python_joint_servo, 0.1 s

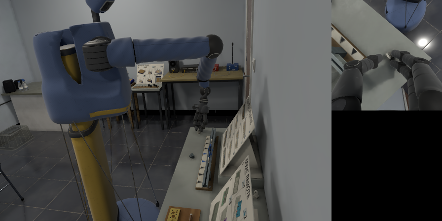R joints 89 -6 -126 86 -70 17 73, 602 104 39, -25 -27 -93, -31 93 -19, 19, tips 0 -21 176, 15 21 178, -15 20 178. Torso joints 827. Base. Camera 287 -1400 798, 6 93 -37, 99 -10 -10
arm.servo_j([1.561, -0.103, -2.196, 1.494, -1.222, 0.293, 1.279])
arm.gripper.move(0.019)
arm.move_thumb(0.000, -0.021, 0.176)
arm.move_index(0.015, 0.021, 0.178)
arm.move_middle(-0.015, 0.020, 0.178)
torso.move(0.827)
base.move(0.000, 0.000, 0.000)

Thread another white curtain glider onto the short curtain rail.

arm.servo_j([1.583, -0.095, -2.177, 1.516, -1.237, 0.303, 1.287])
arm.gripper.move(0.020)
arm.move_thumb(0.000, -0.022, 0.176)
